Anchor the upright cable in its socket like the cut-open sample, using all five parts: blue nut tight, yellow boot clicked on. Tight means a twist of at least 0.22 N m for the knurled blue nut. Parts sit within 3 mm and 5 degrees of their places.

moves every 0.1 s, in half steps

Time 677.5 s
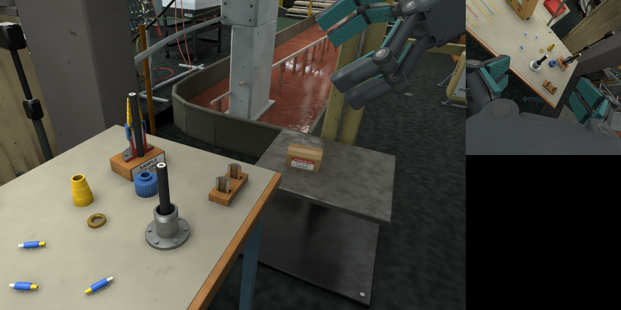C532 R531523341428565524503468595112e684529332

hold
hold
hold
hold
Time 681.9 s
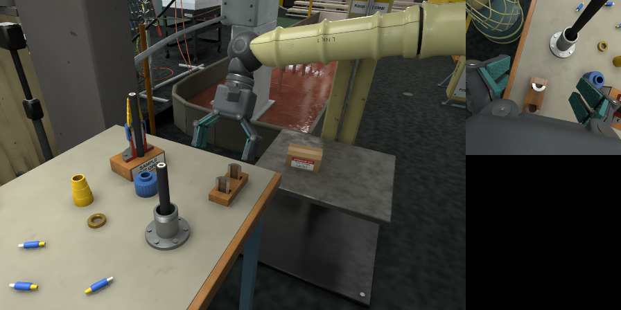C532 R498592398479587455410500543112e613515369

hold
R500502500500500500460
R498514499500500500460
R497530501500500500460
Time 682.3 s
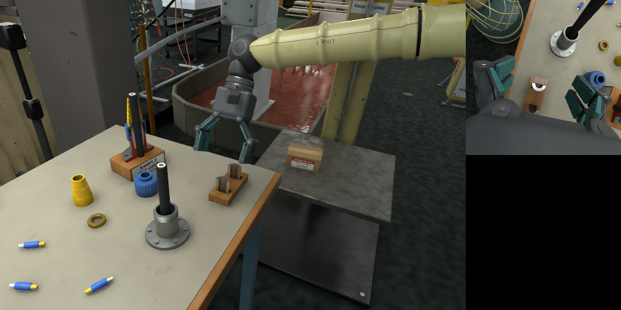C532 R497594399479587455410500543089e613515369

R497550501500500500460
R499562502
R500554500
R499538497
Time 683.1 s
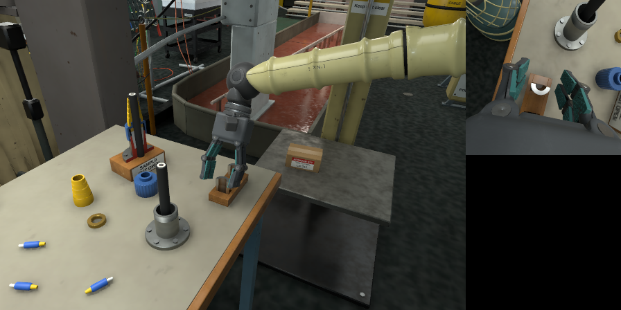C532 R497609399479586455410500543061e610521370

R500500500
hold
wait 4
R499496497
hold
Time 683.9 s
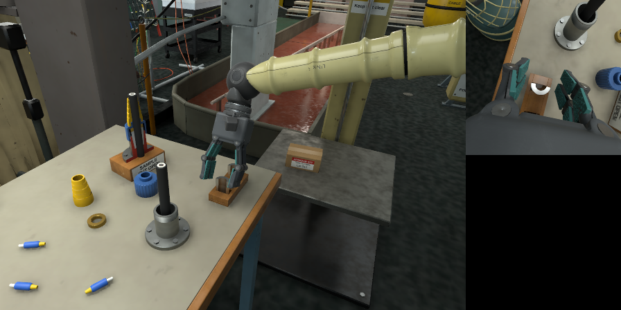C532 R497608399479587455410500543061e610521370

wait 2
R499500497500498500460
R499500497500498500460
R498498499500500500460
R500498500500500500460
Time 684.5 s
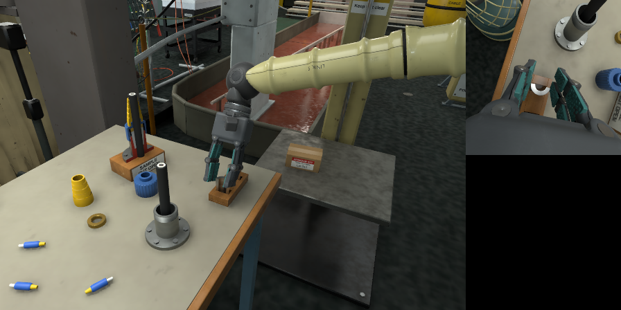C532 R497608399479586454409500542037e609521370

R501500498500500500490
R499498497500500500490
R498490499502500501490
R498476499
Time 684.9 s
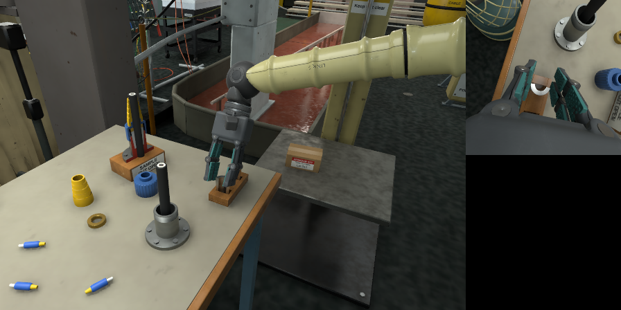C532 R497607399479587455409500542037e610521370

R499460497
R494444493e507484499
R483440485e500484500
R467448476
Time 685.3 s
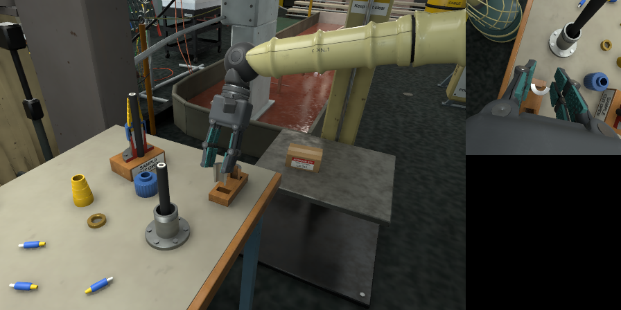C532 R495596397479587455409499542037e611517369

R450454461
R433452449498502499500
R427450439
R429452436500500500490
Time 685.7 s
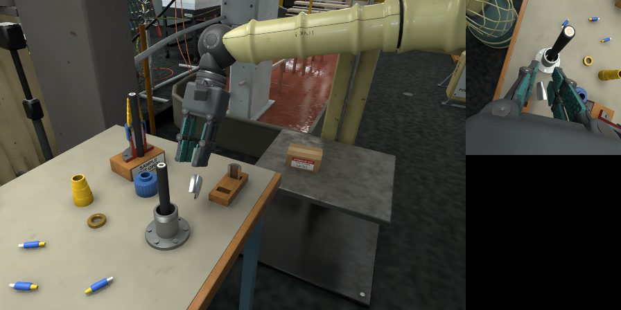C532 R481586385479587455410500543027e605513370

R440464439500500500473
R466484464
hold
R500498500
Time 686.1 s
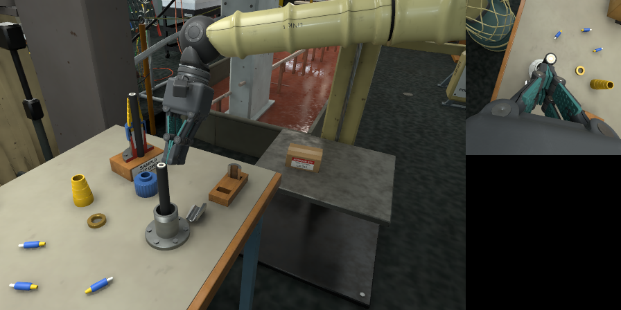C532 R475583379479587455410501543000e600510370

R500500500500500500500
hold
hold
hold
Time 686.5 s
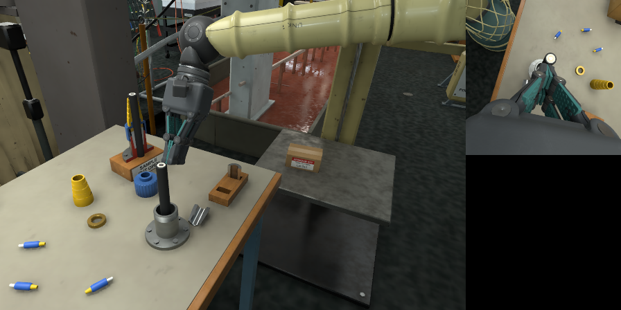C532 R475583379479587455410501543000e600510370

hold
hold
R509494513500502500540
R518490528503506499540
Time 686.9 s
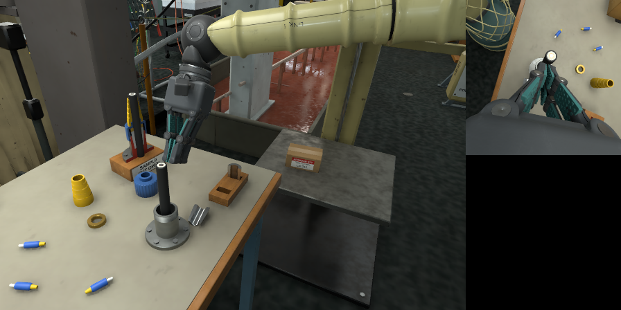C532 R476582381479587455410501544012e600510370

R518494533506520496540
R514500526511536492540
R508504515514548489522
R505506504517554488500
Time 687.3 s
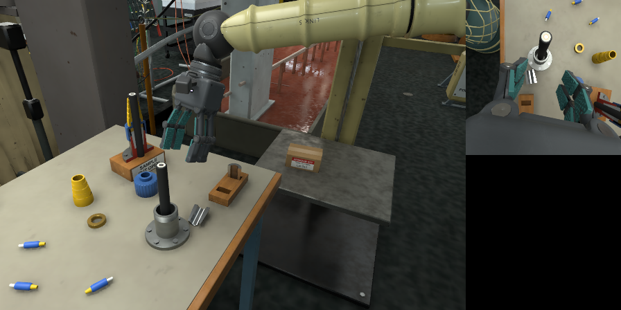C532 R478582386474591467423501564066e606507369

R504510500516556485500
R506510501512556484500
R505510503510556483500
R505510503509556482500
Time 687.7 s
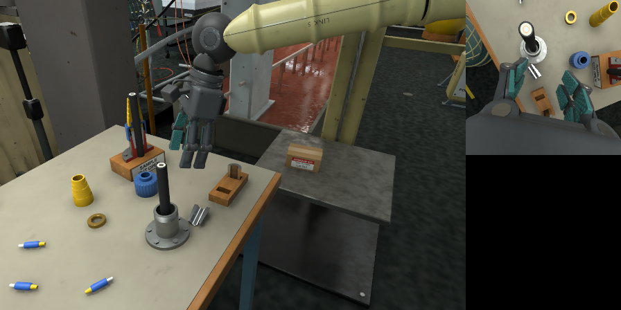C532 R480585387476597489462501593066e607499368

R506508501507556481500
R506508501505558480500
R504510500503558479500
R504510500500556480500
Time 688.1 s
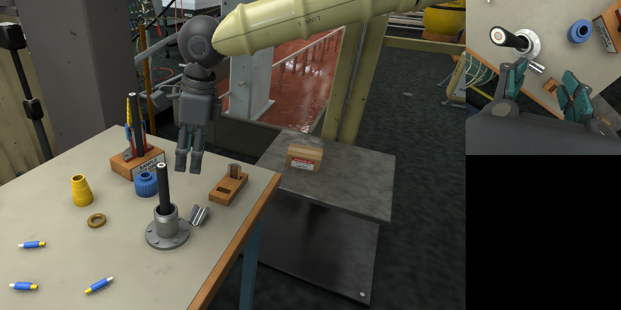C532 R481588387488599500505501600066e601492367

R504508500499556479500e459484498
R505510498496556480500
R505512498493556481500
R505510498493556481500
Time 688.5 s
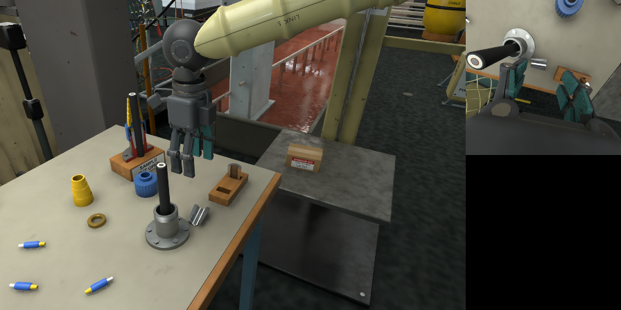C532 R483590387502600497547501588066e592489367

R505508498491556482500
R505508498488556483500
R505510498487556485500
R504510497485554489500
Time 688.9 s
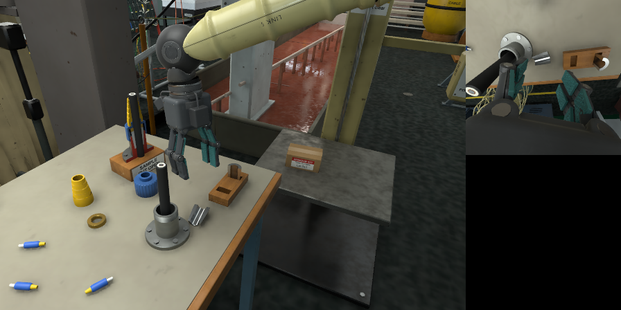C532 R484592387511598485580500560066e586490367

R504510497483556490500
R505510498482556491500
R505510498482556491500
R503510499483556494500
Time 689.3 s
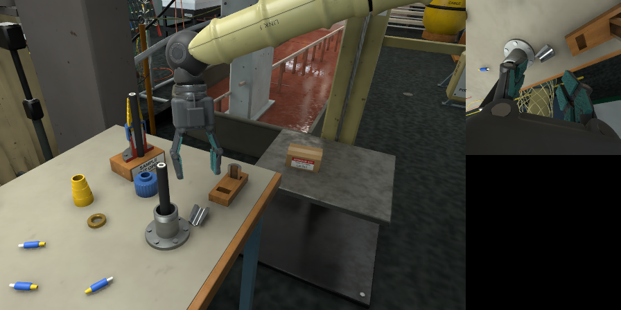C532 R485595387507594468598500521066e585493367

R503510499481556498500
R504510497480554500500
R503510499481552502500
R503512499485548504500
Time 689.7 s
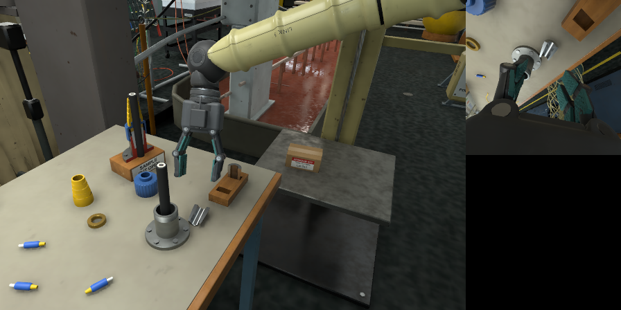C532 R485597387493589456599500484066e591498369

R502522496489532504500
R501530498495518502500
R500526500497508501500
R500516500
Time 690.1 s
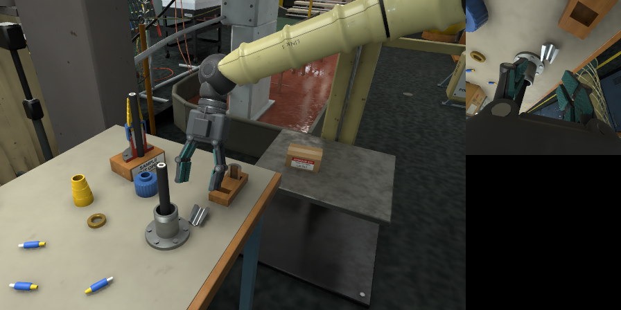C532 R485603387484587453595500468066e594502369

R503508499
R501504498
hold
R496500498
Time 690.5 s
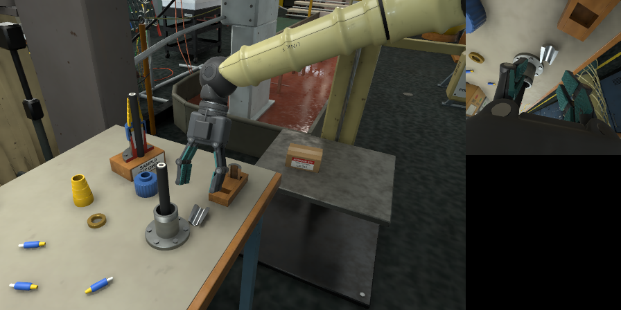C532 R486604387484587453595500468066e594502369

hold
hold
R501500498
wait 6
R501514498500496500500
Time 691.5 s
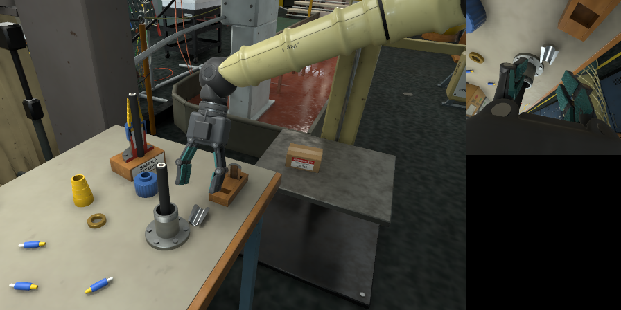C532 R486604387484587453595500468066e594502369

R502532496500492500500
R502550496500492500500
R499558497500494500500
R499552497
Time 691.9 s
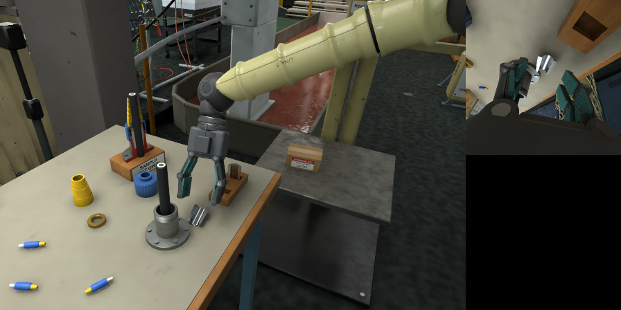C532 R486614386487586452596500473066e591508370

R499534497
R501520498
R501512498
hold
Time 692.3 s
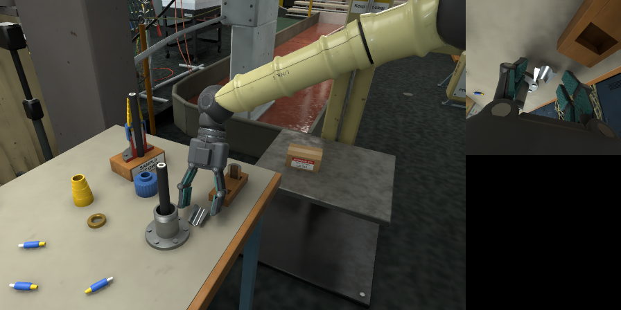C532 R486620386487586452596500473066e589511370

R500502500
hold
hold
hold
R498498499500498500460
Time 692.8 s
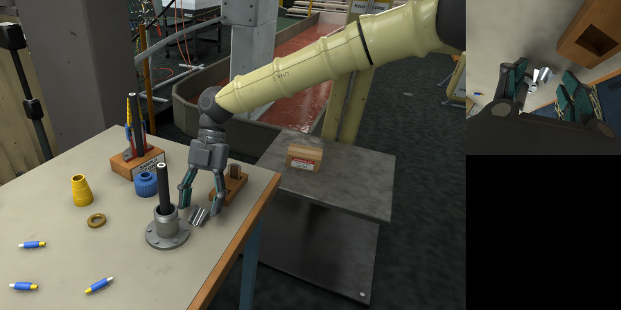C532 R486620386487586452596500473066e589511370

R498498499500498500460
R499500497500500500460
R501500498500502500460
R501500498500500500490
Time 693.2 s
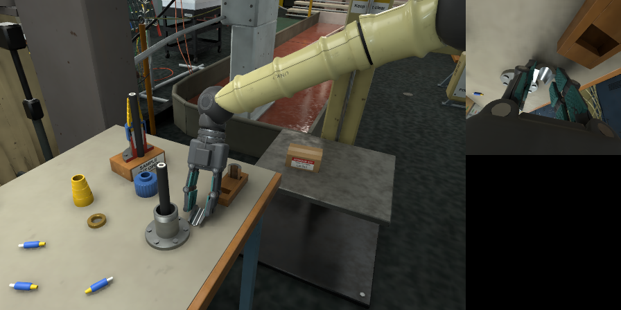C532 R486620386487586452596500474037e589511370

R500500500500500500490
R498490499500500500490
R498476499
R501454498503498499500
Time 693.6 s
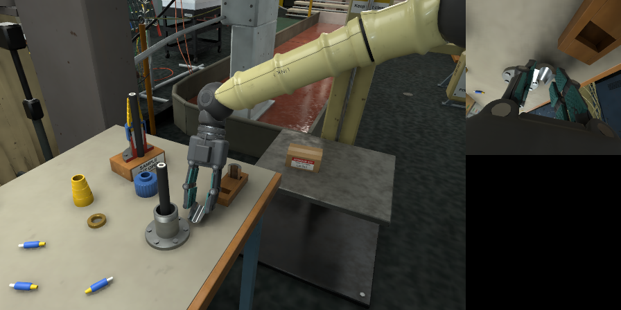C532 R486617386487587452597500474037e590510370

R502434496508494497500
R502434496518488495500
R506456496532478493500
R507474494541470493500
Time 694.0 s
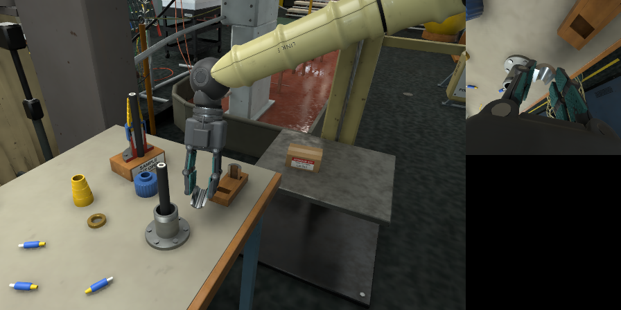C532 R487606386495594467599501486037e591498369

R509478495545468494500
R509478495548468496500e499436484
R507478494549468499500
R505480494549468503500
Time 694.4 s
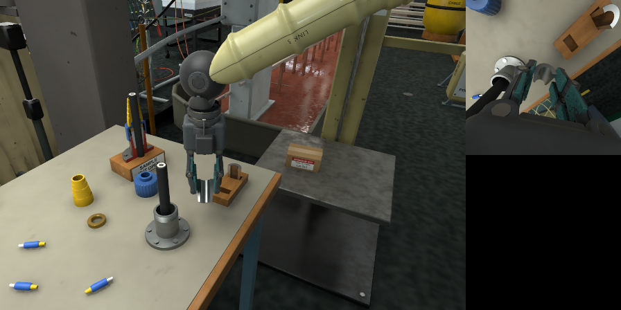C532 R489601385499600502599500511037e591484365

R503484495548468507500
R504492495547468509500
R507504494546468510500e510472489
R505512494542470513500e508482493
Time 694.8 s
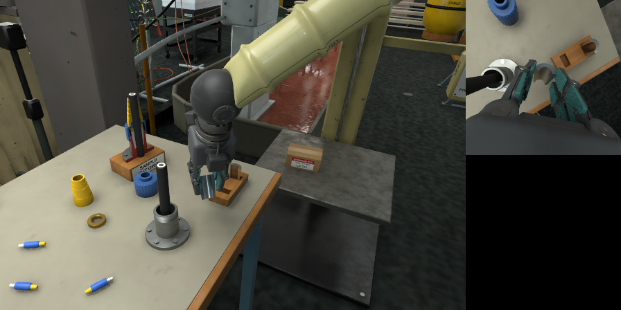C532 R490601384487593535594500534037e593474362

R505516494539470516500e510496498
R503516493538470518500e527526508
R503518493537472520500e549558518
R505520494536472521500
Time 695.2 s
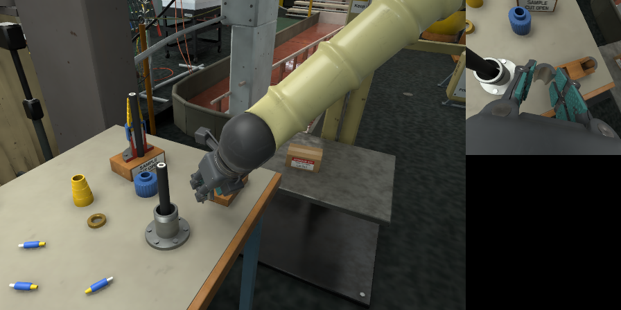C532 R491604383469579552586500551037e598479363

R505518494534472522500
R503516493531474523500
R503514495524480520500
R502514496514486513500
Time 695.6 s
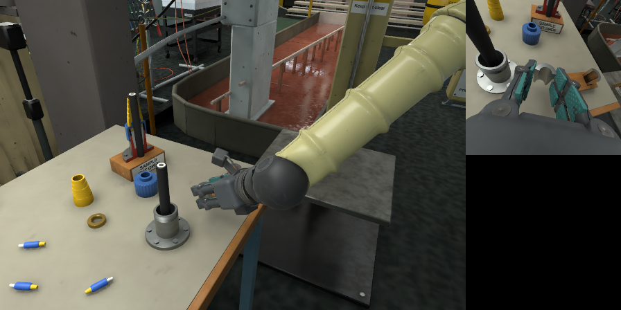C532 R491607381447560560575500566037e611495367

R503512499507494508500
R503510499
R503508499
R500506500
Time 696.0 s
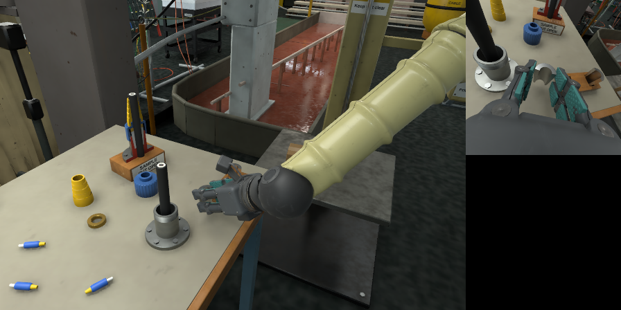C532 R492610381444556560573500568037e614499367

hold
R498500499500498500500
hold
hold
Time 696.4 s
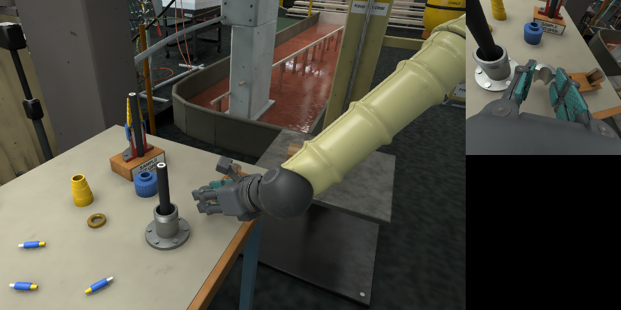C532 R492610381443556560573500569037e614500367

R499510497
R499520497
R501524498
R501522498
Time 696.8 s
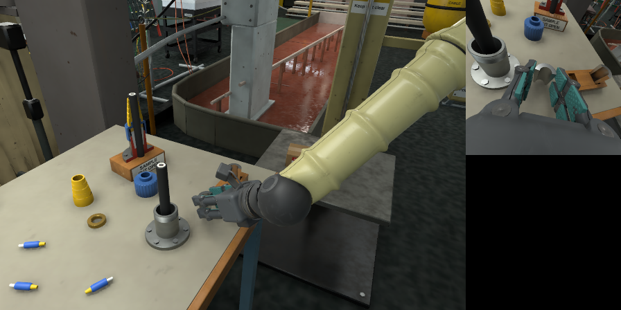C532 R492614381443556560573500569037e612502368

R501516498
R499510497
R499504497
hold
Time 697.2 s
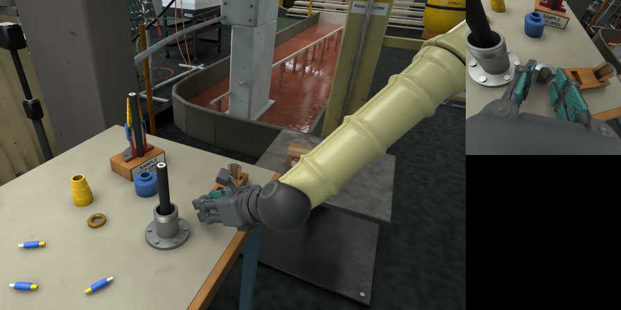C532 R492617381443556560573500569037e612504368

R500502500
hold
hold
R500502500501500498529
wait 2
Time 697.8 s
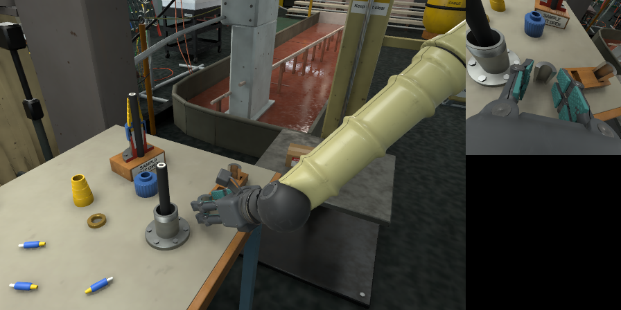C532 R492617381443556560573500569058e611504368

hold
hold
hold
hold
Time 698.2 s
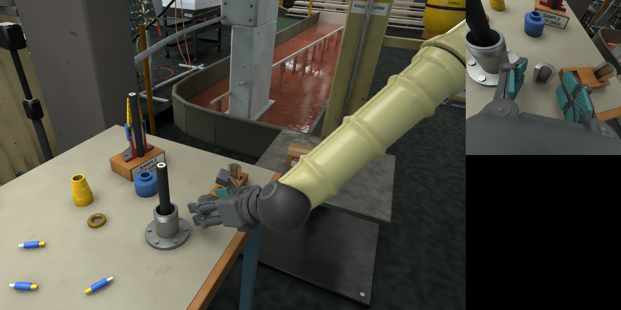C532 R492617381443556560573500569066e611504368

hold
R497496501495500496494
R494492504489500490500
R490486507482500483500
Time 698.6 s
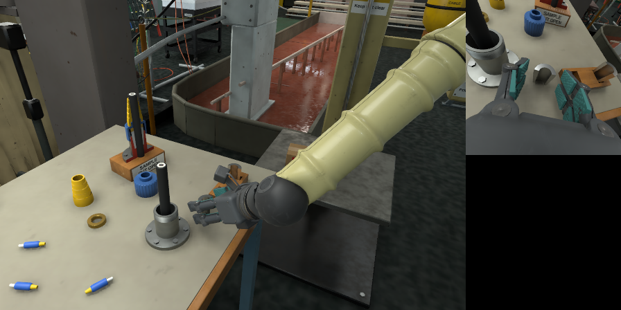C532 R491616382444559559573500569061e610501368

R489484510473500476500e442408486
R488478512471500473500
R488476512472500471500
R489480508475500477500
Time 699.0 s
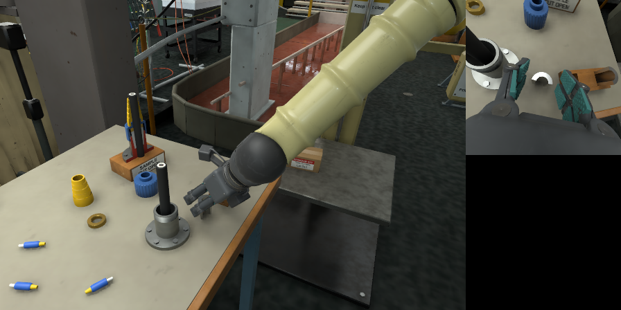C532 R489613384458580544572500569060e595479364

R492484507483500483500
R496490505492500489500
R496494500495500496500
R497498501497500496500
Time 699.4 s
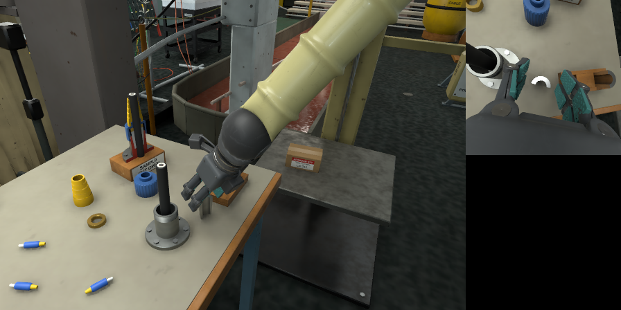C532 R488610385464586537572500570060e584467359

R500500500
hold
hold
hold
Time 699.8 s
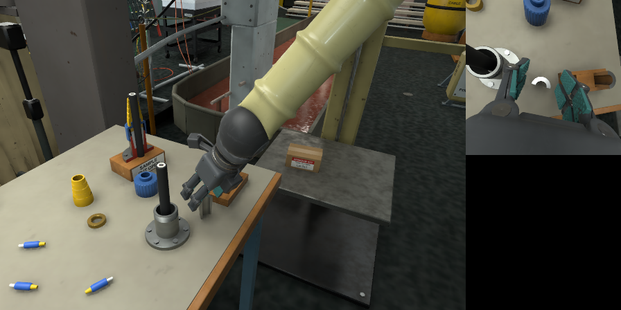C532 R488611385465587536572500570060e582466358

R502500496
R503500495
R502498496
R501498498
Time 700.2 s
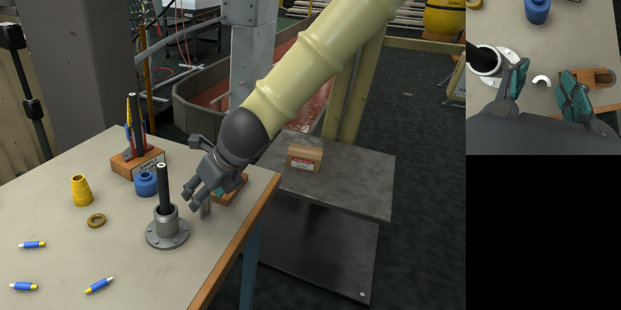C532 R488611385465587536572500570060e582466358

hold
hold
R500500500500500500460
R500500500500500500460
R499498497500500500460
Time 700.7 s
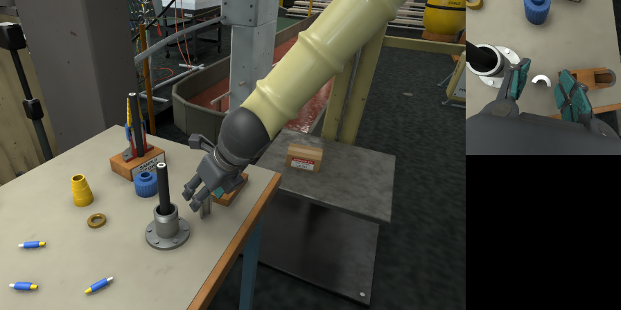C532 R488611385465587536572500570048e583466358

R499498497500500500460
R500498500500500500490
R500498500500500500490
R498496499500500500490
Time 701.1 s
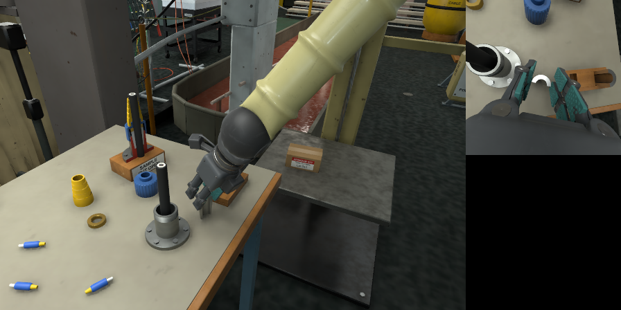C532 R488611385465587536572500570037e583466358

R499482497
R499464497
R497440496500492500500e496440467
R495424496500482500500e485418451
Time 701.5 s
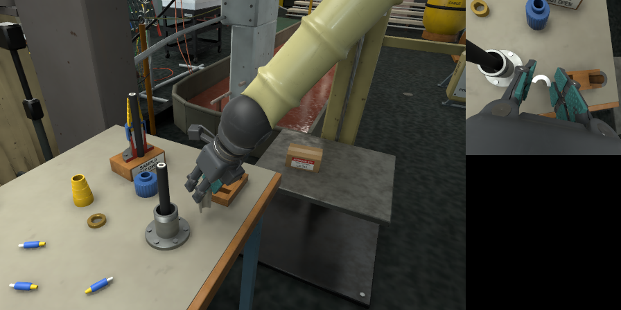C532 R488603384464586535570500571037e583459354

R489428490500466500500e468410441
R483440485501450498500
R481446484501442498500
R484444486500442500500
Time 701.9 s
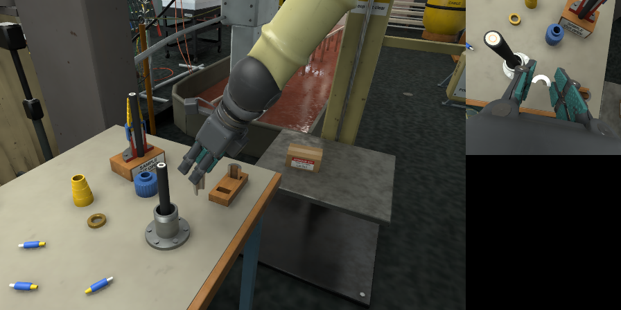C532 R485590382454586521542500591037e571440340

R484442486500442500500
R484442486501440498500
R483446483499440497500
R482446483498440499500
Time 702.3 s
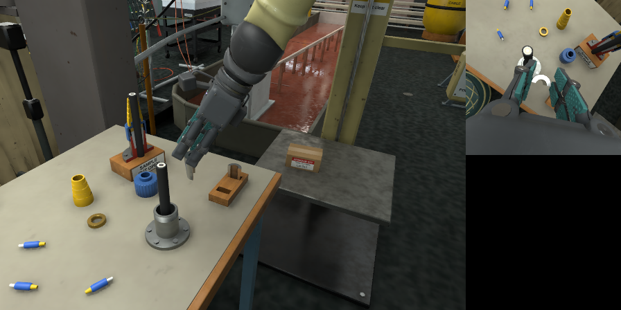C532 R482577378450587500499500600037e558430326

R481448484500440500500
R482452483500440500500
R479458479500440500500
R473464476500440500500
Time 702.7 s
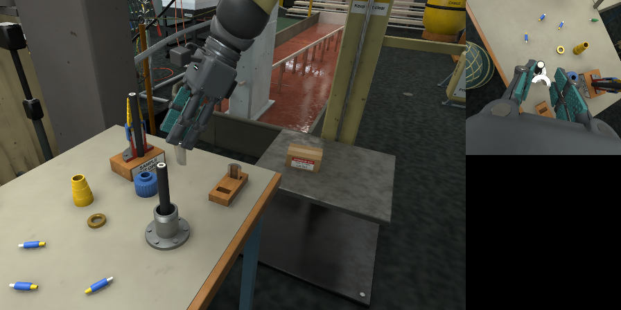C532 R478568375454586481461499592037e555428323

R471472473498440499500
R469480472498442499500
R469486472500446500500
R469492472500452500500
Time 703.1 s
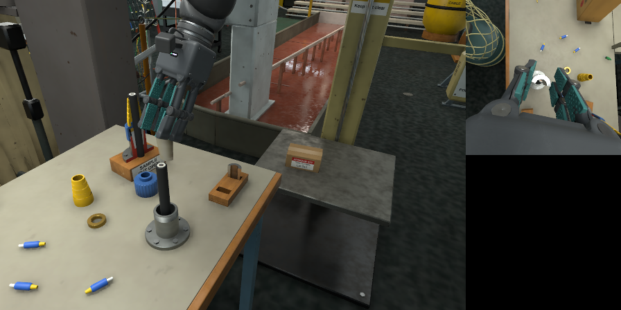C532 R471562369469587461422500562037e549432324

R473496476500464500500
R483498483500476500500
R491498491500488500500
R495498496500494500500
